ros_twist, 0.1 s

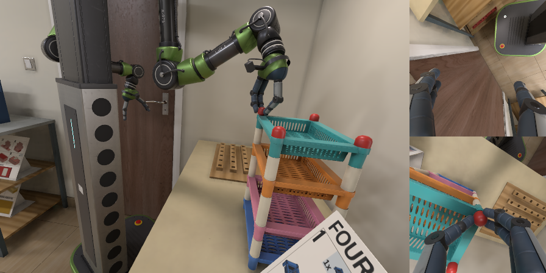R 154 -576 354, 3 7 -100, 46 89 7, 14, tips 0 -13 143, 12 17 146, -12 18 146. L 207 207 192, 29 -3 -96, -95 9 -29, 126, tips 0 75 145, 12 -74 147, -12 -74 147. Base. Camera -393 -795 437, 75 59 -31, 64 -76 8

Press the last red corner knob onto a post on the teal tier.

right_twist: {linear: {x: 0.000, y: 0.000, z: 0.000}, angular: {x: 0.00, y: 0.00, z: 0.00}}
right_gripper: {position: 0.000}
right_thumb: {thumb_x: 0.000, thumb_y: 0.000, thumb_z: 0.000}
right_index: {index_x: 0.000, index_y: 0.000, index_z: 0.000}
right_middle: {middle_x: 0.000, middle_y: 0.000, middle_z: 0.000}
left_twist: {linear: {x: 0.000, y: 0.000, z: 0.000}, angular: {x: 0.00, y: 0.00, z: 0.00}}
left_gripper: {position: 0.126}
left_thumb: {thumb_x: 0.000, thumb_y: 0.000, thumb_z: 0.000}
left_index: {index_x: 0.000, index_y: 0.000, index_z: 0.000}
left_middle: {middle_x: 0.000, middle_y: 0.000, middle_z: 0.000}
cmd_vel: {linear: {x: 0.000, y: 0.000}, angular: {z: 0.00}}
